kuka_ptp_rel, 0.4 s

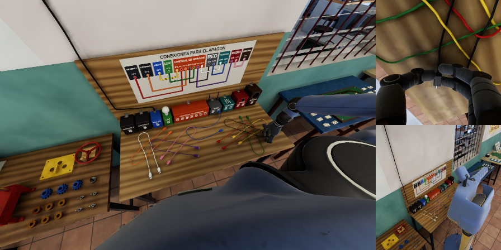R joints 76 93 -118 100 -49 -8 131, 381 -780 17, -1 -2 -100, 81 -59 0, 7, tips 0 -17 157, 15 10 159, -15 15 159. Torso joints 878. Base. Head -20 54. Camera 122 -37 883, 55 -19 -81, -34 -94 -1

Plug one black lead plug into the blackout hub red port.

PTP_REL {A1 8.86, A2 5.91, A3 6.57, A4 5.80, A5 -15.44, A6 -0.09, A7 -24.92}
GRIP(0.0)
SET_thumb({thumb_x 0.0, thumb_y 1.1, thumb_z -0.7})
SET_index({index_x 0.0, index_y -1.1, index_z -0.3})
SET_middle({middle_x 0.0, middle_y -0.7, middle_z 0.1})
